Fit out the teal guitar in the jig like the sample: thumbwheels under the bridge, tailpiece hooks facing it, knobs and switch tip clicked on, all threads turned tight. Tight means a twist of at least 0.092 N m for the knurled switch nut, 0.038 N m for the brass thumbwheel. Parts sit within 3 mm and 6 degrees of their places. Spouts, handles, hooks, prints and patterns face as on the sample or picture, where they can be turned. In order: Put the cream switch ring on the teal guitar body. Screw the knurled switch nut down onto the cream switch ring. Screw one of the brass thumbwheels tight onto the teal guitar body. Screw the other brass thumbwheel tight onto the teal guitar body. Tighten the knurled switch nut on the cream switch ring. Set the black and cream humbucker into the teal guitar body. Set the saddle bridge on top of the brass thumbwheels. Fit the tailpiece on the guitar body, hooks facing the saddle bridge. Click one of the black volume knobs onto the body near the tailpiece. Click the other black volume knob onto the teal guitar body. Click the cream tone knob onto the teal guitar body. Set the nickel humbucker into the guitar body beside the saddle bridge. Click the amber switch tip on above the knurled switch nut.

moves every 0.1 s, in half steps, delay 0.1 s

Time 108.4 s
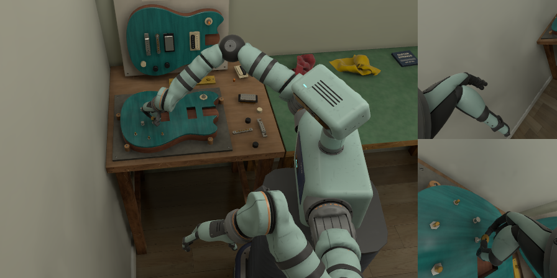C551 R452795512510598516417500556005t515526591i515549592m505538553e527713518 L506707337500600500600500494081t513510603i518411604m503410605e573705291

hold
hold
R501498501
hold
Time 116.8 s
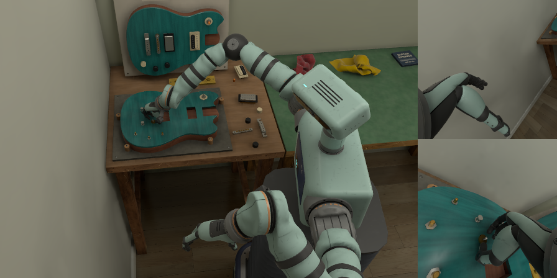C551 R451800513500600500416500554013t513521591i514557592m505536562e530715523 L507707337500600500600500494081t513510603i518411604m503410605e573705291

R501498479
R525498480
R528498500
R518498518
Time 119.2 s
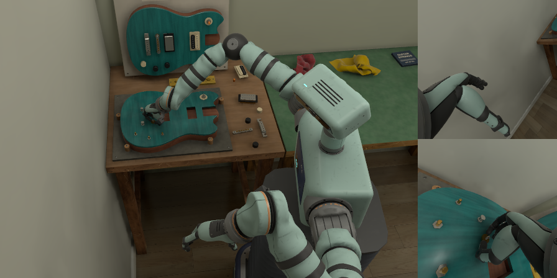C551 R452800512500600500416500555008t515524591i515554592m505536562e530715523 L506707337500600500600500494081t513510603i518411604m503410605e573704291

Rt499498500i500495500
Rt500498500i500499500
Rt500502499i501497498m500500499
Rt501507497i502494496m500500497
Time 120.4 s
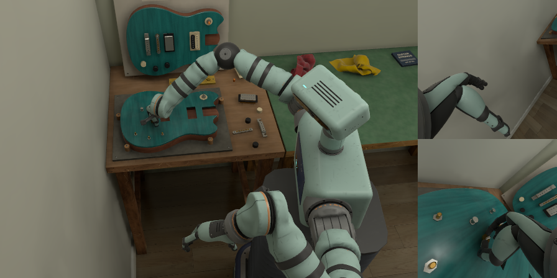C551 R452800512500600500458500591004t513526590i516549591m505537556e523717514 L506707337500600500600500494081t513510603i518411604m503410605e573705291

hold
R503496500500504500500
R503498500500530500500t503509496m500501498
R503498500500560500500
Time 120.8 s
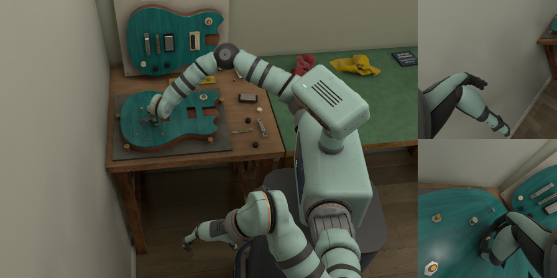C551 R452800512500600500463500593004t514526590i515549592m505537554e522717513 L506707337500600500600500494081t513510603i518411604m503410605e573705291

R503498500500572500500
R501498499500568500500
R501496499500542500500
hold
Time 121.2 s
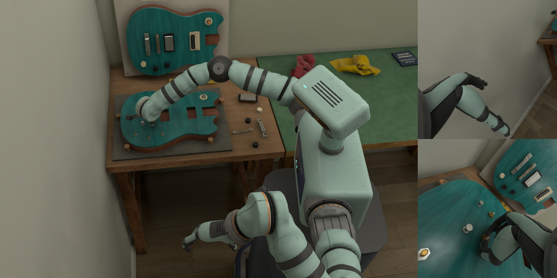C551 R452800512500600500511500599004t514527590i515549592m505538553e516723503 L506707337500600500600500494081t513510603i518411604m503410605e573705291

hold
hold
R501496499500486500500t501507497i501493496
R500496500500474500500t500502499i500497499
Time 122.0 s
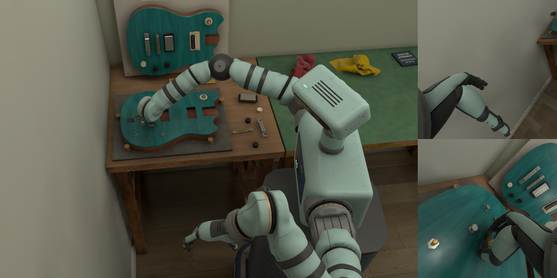C551 R450800511500600500487500599006t514525590i515550592m505538553e517722505 L507707337500600500600500494081t513510603i518411604m503410605e573705291

R516496496500468500500t500497500i499506500m500499506e516476524
R524496513499468501500m500499507
R533498516499468501500m500499506
R534498511500468500500m500500504
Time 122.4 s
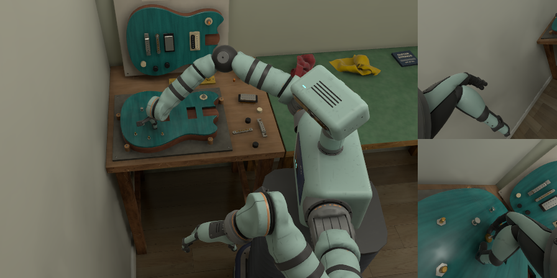C551 R452800510500600500463500593012t514522590i514557592m505536558e521718510 L506708337500600500600500494081t513510603i518411604m503410605e573705291

R511498523500468500500m500500503
R484498533500468500500
R477498514500468500500
R480498489500468500500
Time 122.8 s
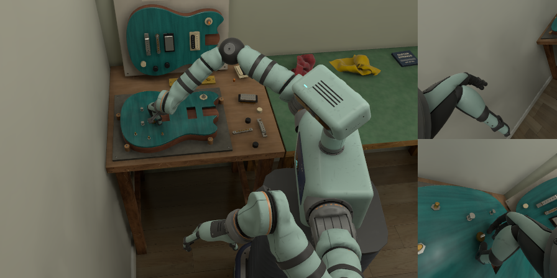C551 R453800515500600500441500581012t513522590i514557592m505536562e526716519 L507707337500600500600500494081t513510603i518411604m503410605e573705291

R477498480499468501500t502501500
R475498483499468501500t504501500
R491498489500468500500
R514500491500470500500t502502499
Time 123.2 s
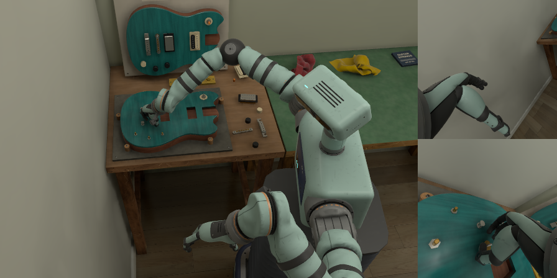C551 R449800511500600500423500563013t514521591i514557592m505536562e527718520 L507707337500600500600500494081t513510603i518411604m503410605e573705291

R521498501499482501500t500501500
R518496513e510492510
R513496510t499500500
R504496504500500500500
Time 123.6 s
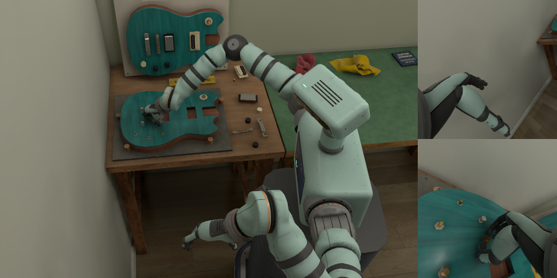C551 R452800512500600500416500554012t515522591i514557592m505536562e530717524 L507707337500600500600500494081t513510603i518411604m503410605e573705291

hold
hold
R503498500t500502500i500497500
R504498501t501505500i501495500
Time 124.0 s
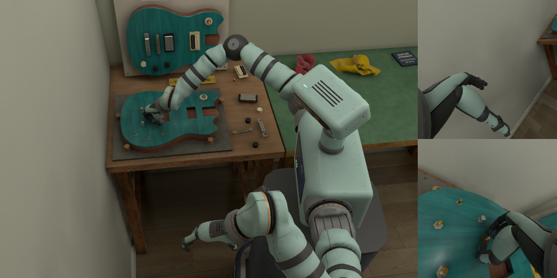C551 R452801512500600500416500554012t514522591i514557592m505536562e530717524 L506707337500600500600500494081t513510603i518411604m503410605e573705291

R504498501i501495500
R503498500t500501500i501494500
Rt499498500i500495500
Rt499500499i500498499
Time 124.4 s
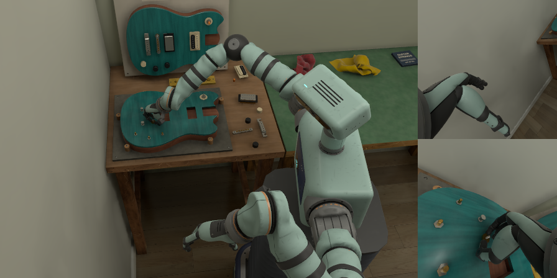C551 R452801512500600500416500554006t515525591i515552592m505536562e530717524 L507707337500600500600500494081t513510603i518411604m503410605e573705291

Rt500505497i501495496m500500498
R503498500500506500500t501510496i502492495m500500497
R503496500500532500500
R503496500500558500500t501510497i501491496m500500497
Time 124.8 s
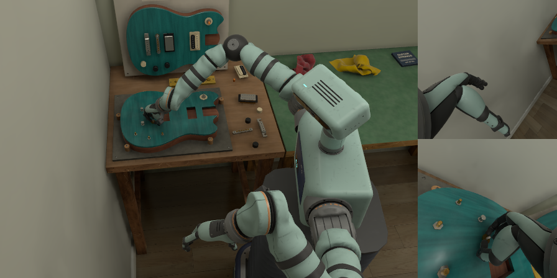C551 R452801512500600500419500559005t514526590i516550591m505536560e530717524 L507707337500600500600500494081t513510603i518411604m503410605e573705291

R503498500500570500500i501491496m500500497
R503498500500568500500t502510496
R504498501501542499500m500500497
hold
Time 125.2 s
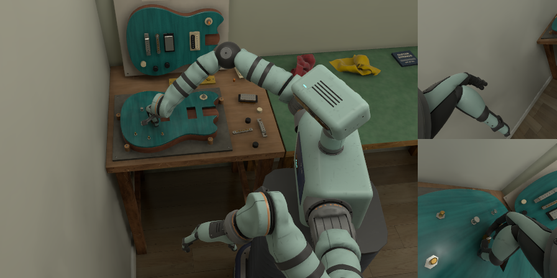C551 R452801512500600500456500590003t514527590i515550591m506536557e523718515 L506708337500600500600500494081t513510603i518411604m503410605e573705291

R506498503501502501500
Rm500500498
hold
R504498501500504500500
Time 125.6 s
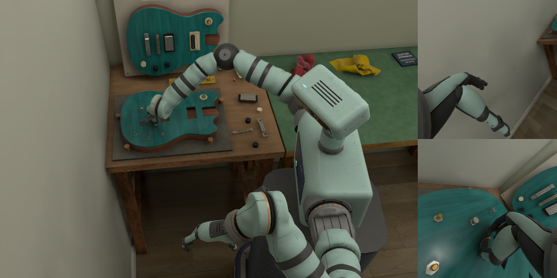C551 R452801512500600500459500591003t514527590i515550591m506536554e522718513 L506707337500600500600500494081t513510603i518411604m503410605e573705291

R504498501500530500500
R504498501500558500500t502508496m500501499
R503498500500572500500
R503498500500568500500
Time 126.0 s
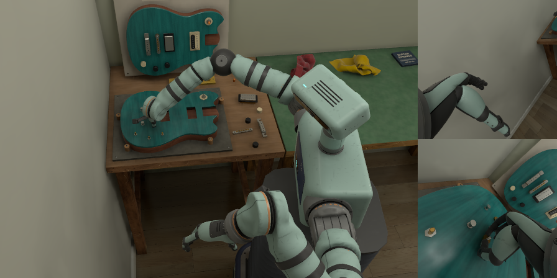C551 R452801512500600500488500599004t514527590i515550591m506537553e519720508 L506707337500600500600500494081t513510603i518411604m503410605e573705291

R504498499499542501500
hold
R503498500500502500500
hold
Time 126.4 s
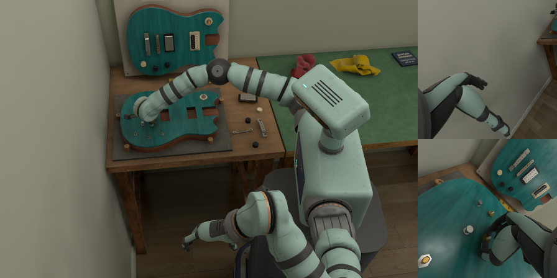C551 R452801512500600500514500599004t513527590i515549591m506537553e516725502 L506707337500600500600500494081t513510603i518411604m503410605e573705291

hold
R503496500t503507498i501493497
Rt501502499i500498499
R503494500t500499500i500501500
R503488500t500498500
R503468500t500497500i500501500e501480496
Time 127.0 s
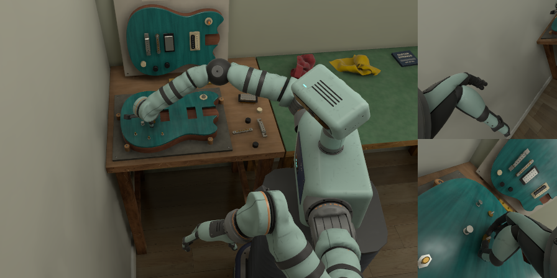C551 R452800512500600500514500599005t513526590i515551592m506537553e516725501 L506707337500600500600500494081t513510603i518411604m503410605e573705291

R507448504501498501500t500497500i500502499
R520444517501488501500t500495500i500505497m500500501
R538464527500476500500t501497501i499506499m500499505
R547482535500470500500m500498506
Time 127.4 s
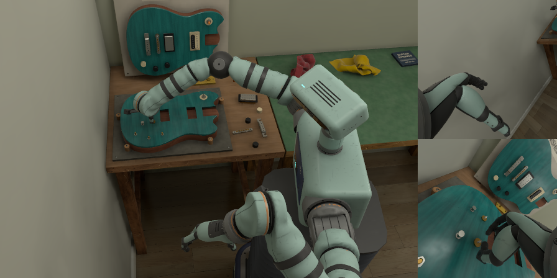C551 R453793513500600500510500599010t513523590i515553592m506537553e518717505 L506707337500600500600500494081t513510603i518411604m503410605e573705291

R548494540499468499500m500499506
R548500540500466497500m500500505
R550498538500466500500
R551496537500466500500e559494568
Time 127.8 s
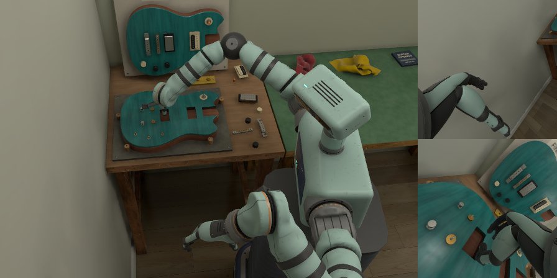C551 R464791521500600500485500599013t514521591i514558591m506536560e529709519 L507707337500600500600500494081t513510603i518411604m503410605e573705291

R552496538499466499500m500501501e564508569
R552496538499466499500
R551496540500468500500
R550496538500468500500
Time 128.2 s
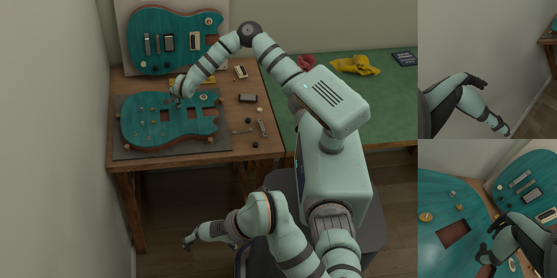C551 R475791529500600500460500591014t514521591i514558591m506537562e544709534 L507707337500600500600500494081t513510603i518411604m503410605e573705291

R550496538500466500500
R550496538500466500500
R551496537500466500500
R551496537500468500500
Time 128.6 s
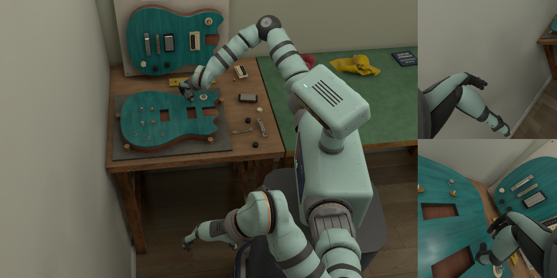C551 R486790537500600500437500578014t514521591i514558591m506537562e561710544 L506707337500600500600500494081t513510603i518411604m503410605e573705291

R550496538499468499500
R550498538499466499500
R548500534500468500500
R535514524500476500500
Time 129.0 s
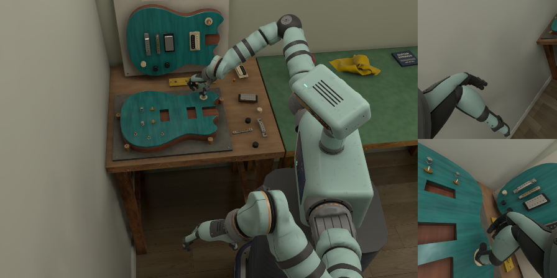C551 R497790546500600500419500559014t514521591i514558591m506537562e580713549 L507707337500600500600500494081t513510603i518411604m503410605e573705291

R521526516500486500500
R510520507501494499500
hold
hold
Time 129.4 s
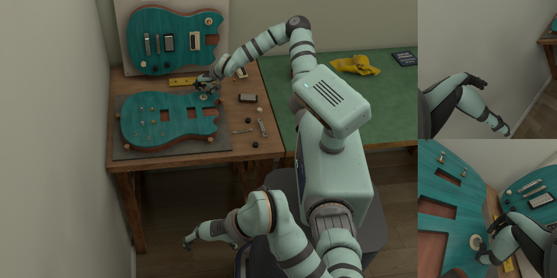C551 R502794550500600500413500549014t514521591i514558591m506537562e586714550 L507707337500600500600500494081t513510603i518411604m503410605e573705291

hold
hold
hold
R501510499
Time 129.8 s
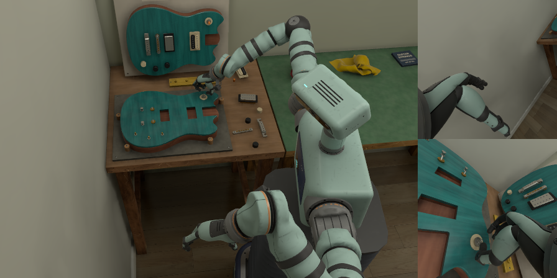C551 R502794550500600500413500549014t514521591i514558591m506537562e586714550 L507707337500600500600500494081t513510603i518411604m503410605e573705291

R501524499
R503524497
R504518499
hold
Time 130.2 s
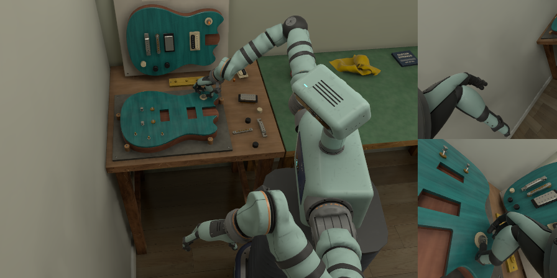C551 R502799549501600500413500549014t514521591i514558591m506537562e584714550 L506707337500600500600500494081t513510603i518411604m503410605e573705291

R503500500
hold
hold
Rt501503500i500497500
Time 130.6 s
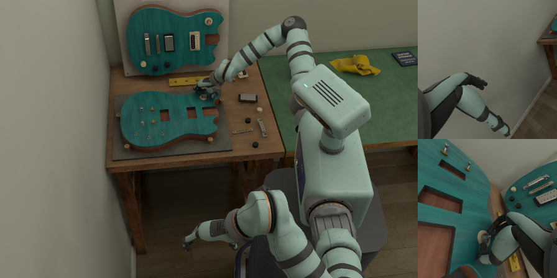C551 R502800549500600500413500549014t514521591i514558591m506537562e583715550 L507707337500600500600500494081t513510603i518411604m503410605e573705291

Rt501505500i501495500
hold
Ri501495500
Rt500502500i500495500
Rt500497500i500495500
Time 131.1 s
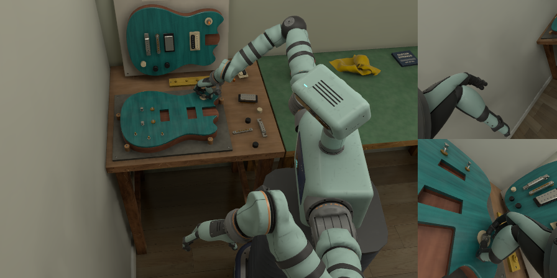C551 R502800549500600500413500549007t514525591i515553592m506537562e583715550 L507707337500600500600500494081t513510603i518411604m503410605e573705291

Rt500500499i500498499
Rt500502498i500497498m500500498
Rt501504498i501496498m500500497
hold
Rm500500498
Rt500503499
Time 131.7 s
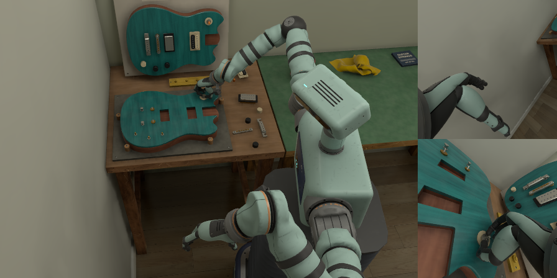C551 R502800549500600500413500549006t515525590i515551592m506537559e583714550 L506707337500600500600500494081t513510603i518411604m503410605e573705291

Rm500500499
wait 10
Rt501506498i501496498m500500501
Rt500498500i500504500m500500502
Rt499497500i501505500m500500503
Rt495497500i504504500
Rt492499500i508500500m500500502
Rt490502500i510497500m500501502
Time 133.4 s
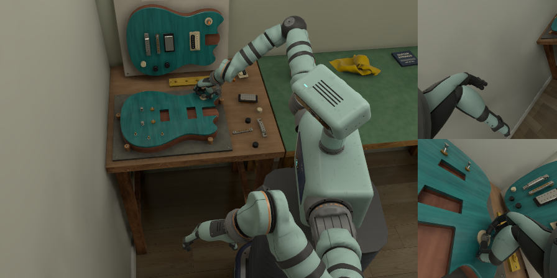C551 R502800549501600500413500549010t514524590i516556592m506537561e583715550 L507707337500600500600500494081t513510603i518411604m503410605e573705291

Rt492503500i506496500
Rt498506499i501493499
Rt505510498i495490497m500500501
Rt508512496i493488495m500500501
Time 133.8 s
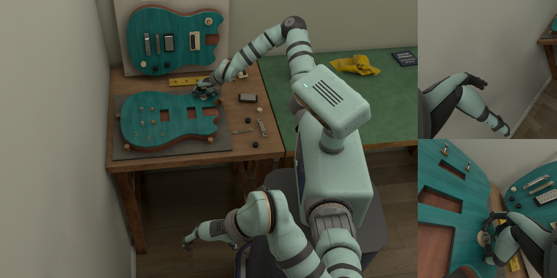C551 R502800549501600500413500549006t504526590i525552592m506538563e583715550 L506707337500600500600500494081t513510603i518411604m503410605e573705291

Rt508508498
Rt509508497i495491495m500500501
Ri496491495
Rt511508495
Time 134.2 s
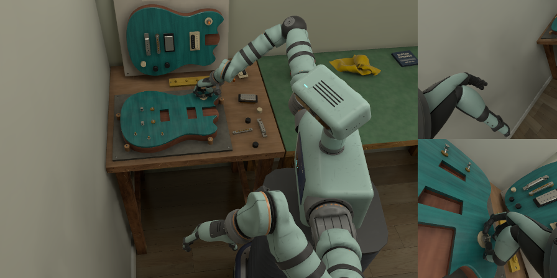C551 R502800549500600500413500549001t504529590i522549592m506538564e583714550 L507707337500600500600500494081t513510603i518411604m503410605e573705291

Ri496491494
Rt512508495
Rt513508495i496491494
hold
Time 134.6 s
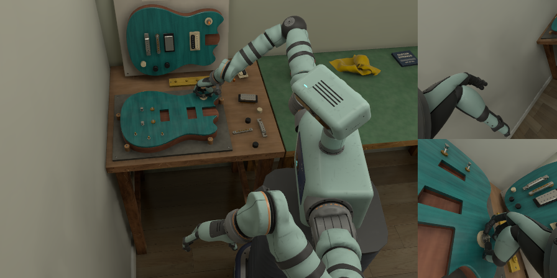C551 R502800549500600501413500549003t506528590i519550592m506537564e583714550 L506707337500600500600500494081t513510603i518411604m503410605e573705291

hold
Rt508498500i498502500
Rt507496499i498505500m500500501
Rt507495500i499506501
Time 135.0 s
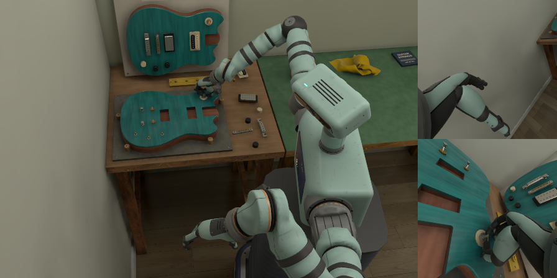C551 R502800550500600500413500549004t509527590i516551591m506537564e583714550 L507707338500600500600500494081t513510603i518411604m503410605e573705291

Rt500497500i502504500
Rt494499500i507501500
Rt489502500i510497500
Rt489503500i509496500
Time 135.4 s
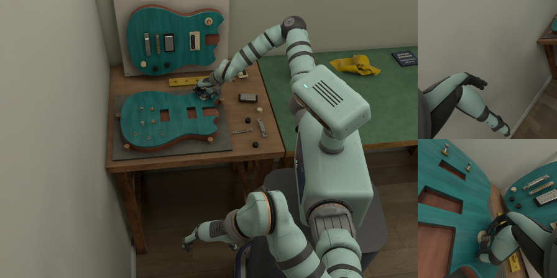C551 R502800549501600500413500549011t514523590i517556592m506537565e583715550 L506707337500600500600500494081t513510603i518411604m503410605e573705291

Rt495504500i504494499
R501496499t502508499i498491498
Rt507512497i493489496
Rt509509498i494490496
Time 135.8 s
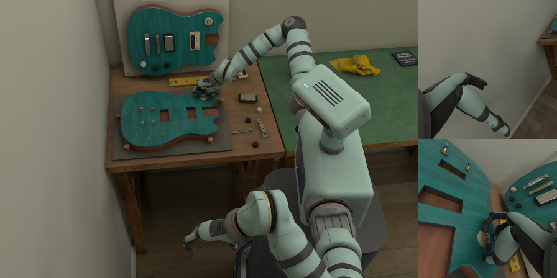C551 R502800549500600500413500549004t505527590i525550591m506537565e583715550 L507707337500600500600500494081t513510603i518411604m503410605e573705291

Rt508508497
Rt510508496i496492495
Ri495492494
Rt510508495
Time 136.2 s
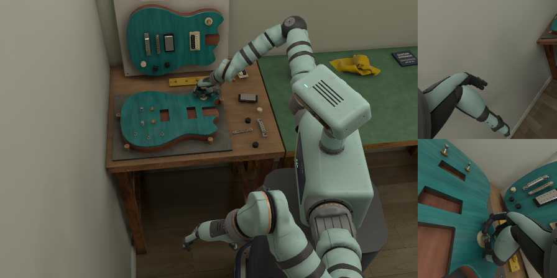C551 R502800549500600500413500549002t506529590i523549592m506537565e583714550 L507707337500600500600500494081t513510603i518411604m503410605e573705291

Rt510508495
Ri496491494
Rt510509495
hold
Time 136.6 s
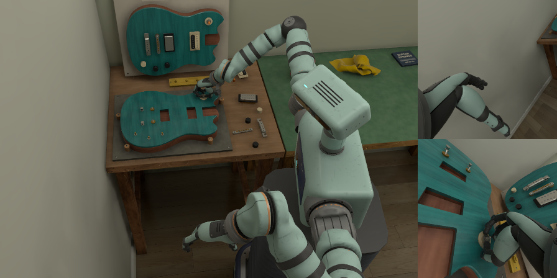C551 R502800548500600500412500548004t509527590i520550592m506537565e583714550 L506707337500600500600500494081t513510603i518411604m503410605e573705291

Rt505509495i498491494
Rt504505497i498496497
Rt503499499i498503499
Rt502496499i498506499
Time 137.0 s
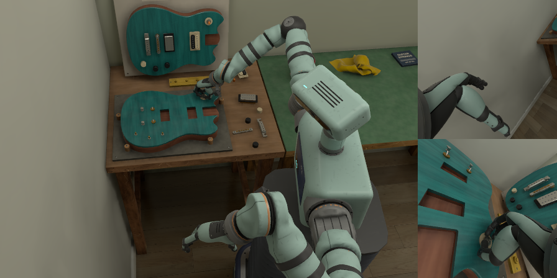C551 R502800548501600500412500548005t514526590i516550592m506538565e583714550 L506708336500600500600500494081t513510603i518411604m503410605e573705291

Ri499506500
hold
hold
hold
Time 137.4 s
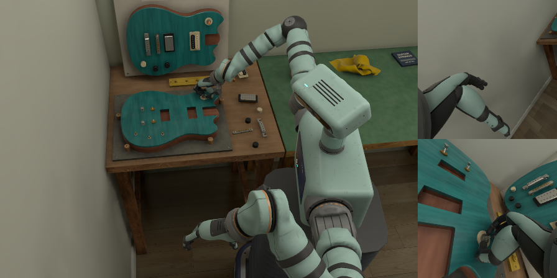C551 R502800550500600500413500549011t515523589i515556592m506538565e583714550 L507707338500600500600500494081t513510603i518411604m503410605e573705291

hold
Rt499499501m500499498
Ri499501500
Rt499500501i500499500
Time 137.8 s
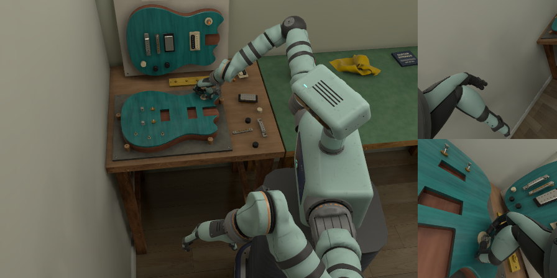C551 R502800549501600500413500549012t515522590i515556592m506537564e583714550 L506707337500600500600500494081t513510603i518411604m503410605e573705291

Rt500504501i500495500
Rt500505500
Ri500495500
Rt500502500i501495500
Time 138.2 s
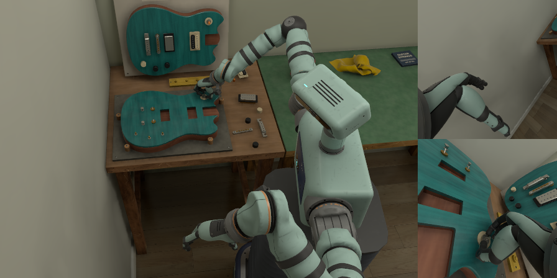C551 R502800549500600500413500549007t515525591i515552592m506536563e583714550 L507707337500600500600500494081t513510603i518411604m503410605e573705291

Rt500499499i500499499
Rt501509495i502490494m500500498
Rt502516491i504484489m500500497
Rt501515493i503485491
Rt502517492i504484491m500500497
Rt501512495i502488494m500500497
